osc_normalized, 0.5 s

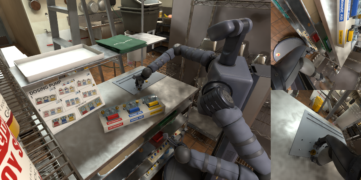R 610 -220 29, 0 0 -100, 76 -65 0, 30, tips 15 24 125, 23 70 125, 6 69 125, -10 40 66, -21 39 60. L 193 175 52, -13 -99 -5, -51 3 86, 96, tips 15 12 123, 21 -106 124, 4 -106 125, -13 -107 122, -28 -104 102. Base. Camera 169 838 771, 34 -76 -56, -92 -40 -1

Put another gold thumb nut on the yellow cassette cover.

[0.002, -0.002, -0.024, 0.000, 0.000, 0.000, 0.58, 0.001, 0.044, 0.001, 0.000, -0.020, 0.006, 0.000, -0.029, 0.004, 0.000, 0.000, 0.000, 0.000, 0.000, 0.000, 0.000, 0.000, 0.000, 0.000, 0.000, 0.000, -1.00, 0.000, 0.000, 0.000, 0.000, 0.000, 0.000, 0.000, 0.000, 0.000, 0.000, 0.000, 0.000, 0.000, 0.000, 0.000, 0.000, 0.000, 0.000]
